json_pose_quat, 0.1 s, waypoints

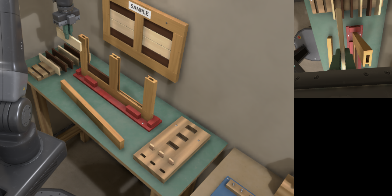R 566 117 257, 0 0 -100, 94 -33 0, 9. Base. Camera -413 -644 973, 70 25 -66, 40 -91 8
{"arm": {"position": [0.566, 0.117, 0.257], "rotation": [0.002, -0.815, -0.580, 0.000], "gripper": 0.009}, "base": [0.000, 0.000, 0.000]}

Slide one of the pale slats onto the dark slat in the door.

{"arm": {"position": [0.574, 0.033, 0.306], "rotation": [0.002, -0.815, -0.579, 0.000], "gripper": 0.000}}
